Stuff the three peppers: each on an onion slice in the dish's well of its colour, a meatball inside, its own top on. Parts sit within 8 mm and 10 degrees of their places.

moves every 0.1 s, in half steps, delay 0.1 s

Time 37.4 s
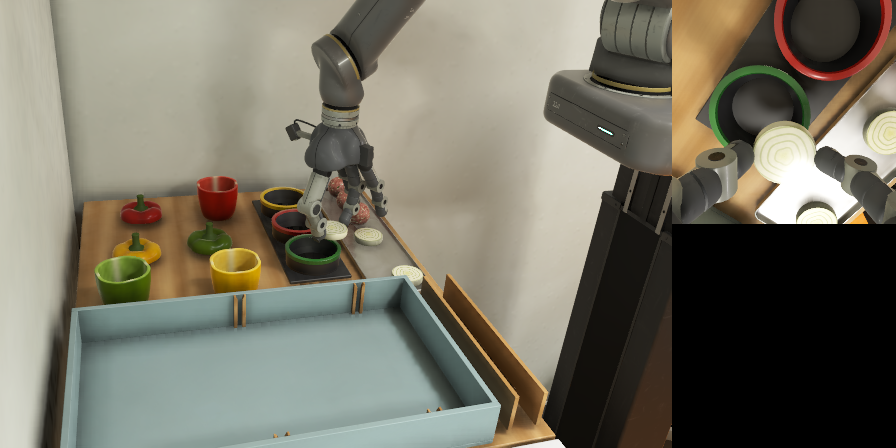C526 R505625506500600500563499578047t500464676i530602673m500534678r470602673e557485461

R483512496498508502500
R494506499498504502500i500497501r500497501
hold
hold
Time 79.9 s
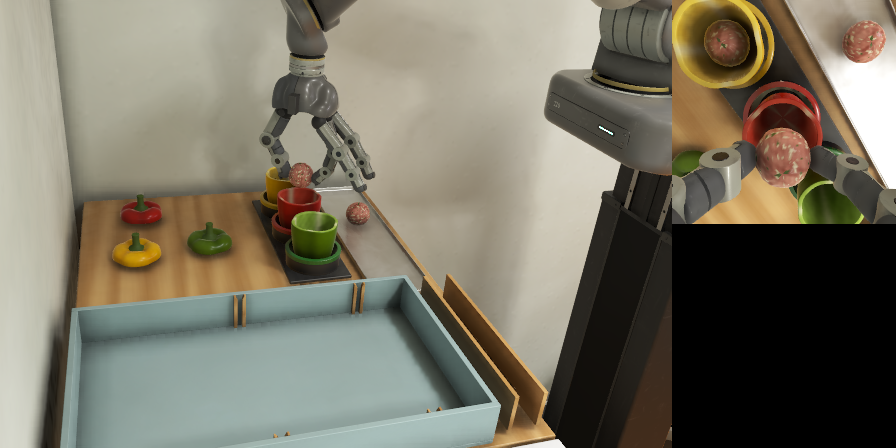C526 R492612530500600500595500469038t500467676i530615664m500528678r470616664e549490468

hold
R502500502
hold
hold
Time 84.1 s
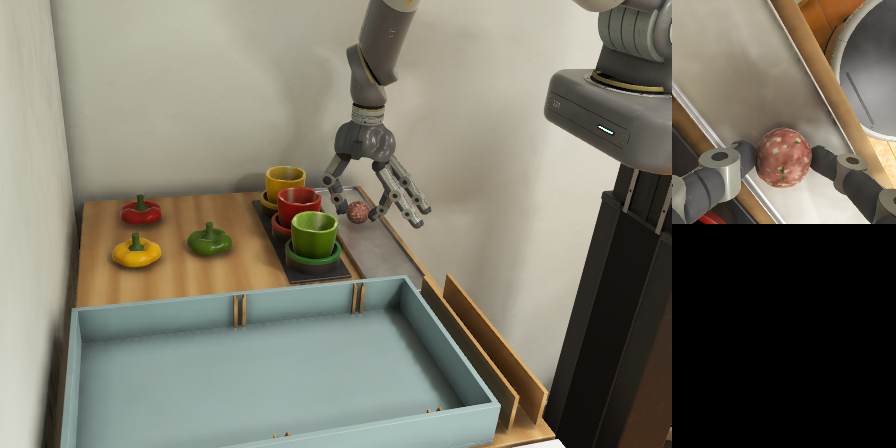C526 R521635546500600500595500469039t500466676i530622659m500529679r470619662e540496478

R485420469
R472430447
R462448426t500502500i500497502m500497499r500498501
R457464414r500497502
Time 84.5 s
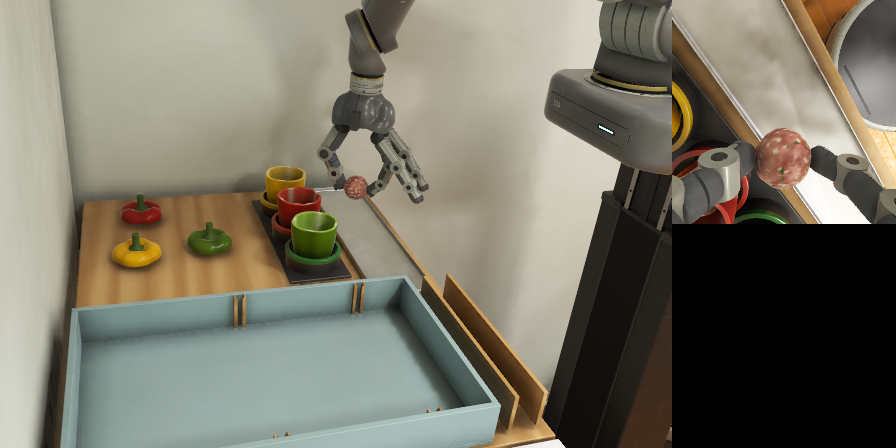C526 R517619539499600500595501469039t500467676i530617663m500529678r470620661e549485472

R456474410r500496503
R456480412
R457482416
R462486426
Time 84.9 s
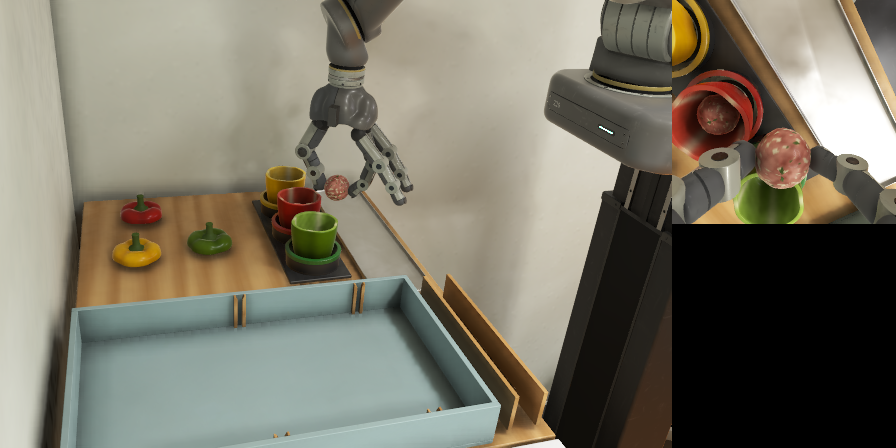C526 R508612520500600500595500469038t500467676i530615664m500528678r470616664e559484459

R469492439500500500500
R480502460
R487510477
R495510492
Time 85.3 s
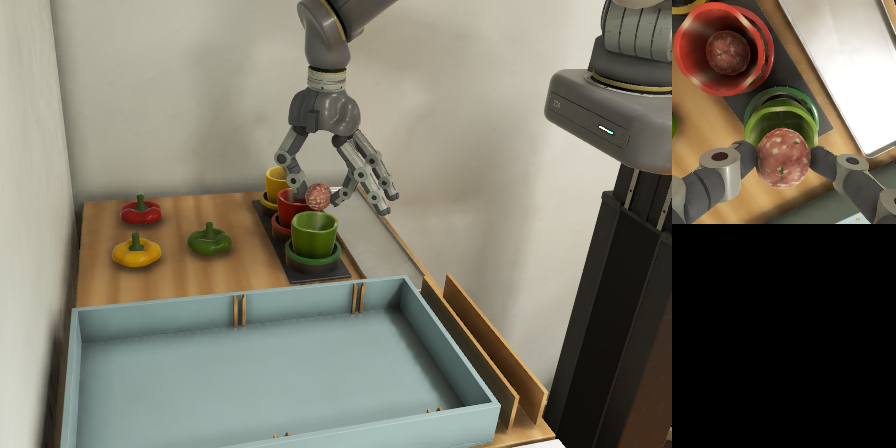C526 R501611506500600501595500469038t500467676i530615664m500528678r470615664e563486453

hold
hold
hold
R500520500
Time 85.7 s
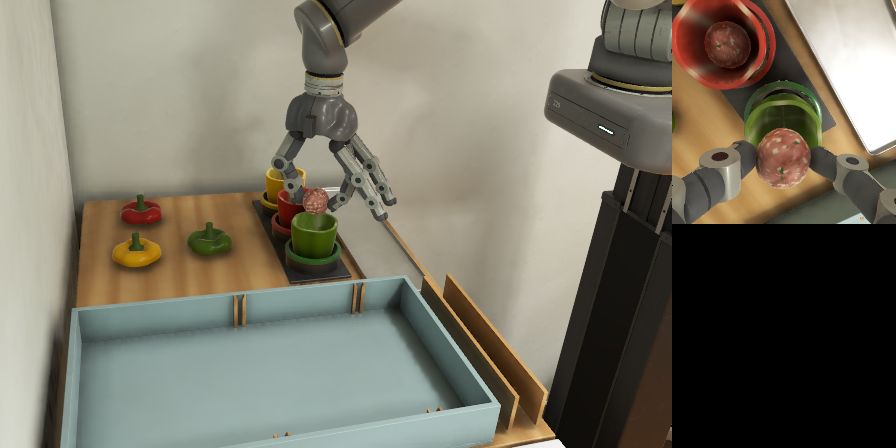C526 R500612505500600500595500469038t500467676i530615664m500528678r470615664e563487452

R502536500m500498500
R500530500t500501500m500499500
R500512500t500499500m500501500
R502502500t500497500m500502500
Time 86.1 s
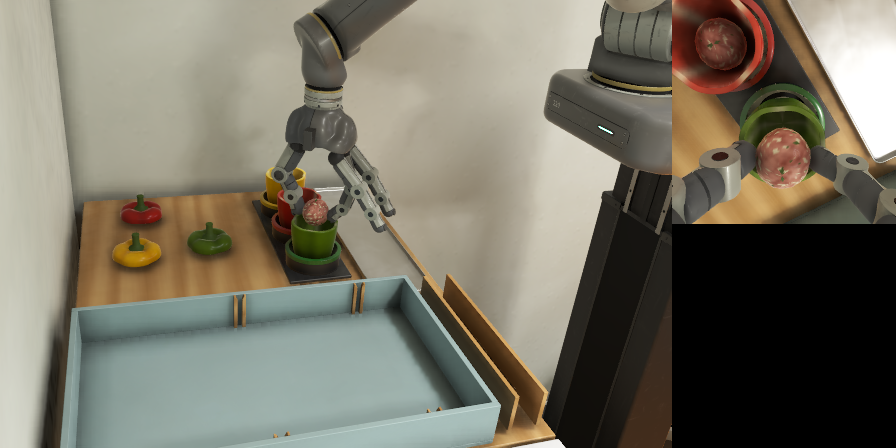C526 R500618505500600500595500469038t500467676i530615664m500528678r470615664e561490452

Rt500496500m500504500
Rt500496500i500502499m500505500r500502499
Rt500498500i500505496m500505500r500505496
R500500500i500507495r500506495
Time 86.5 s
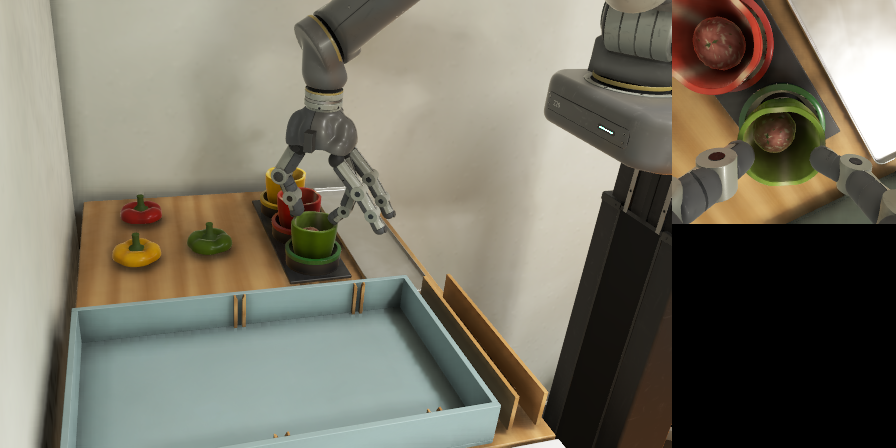C526 R500618505500600500595500469045t500464676i530616664m500532678r470616664e561491452

R492496501t500507500i500508494m500492500r500506494
R476488505t500512500m500488500
R453482511t500512500m500488500
R422488518t500503499i500499500m500497499r500505495
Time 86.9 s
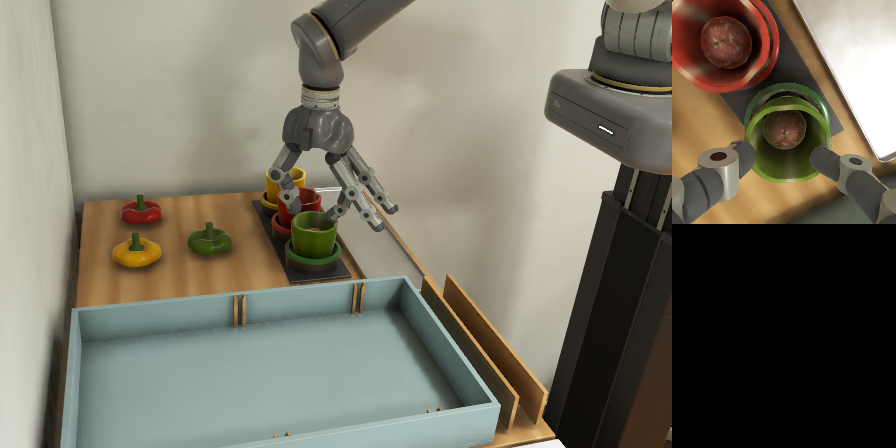C526 R498617505500600500595500469038t500468676i530624658m500529678r470619662e560491453

R400494525t500502500i500501499m500498500r500506495
R392498526t500501499m500497499
R394500523t500503500i500502498r500503497
R394504523t500501500i500504497m500499500r500503497
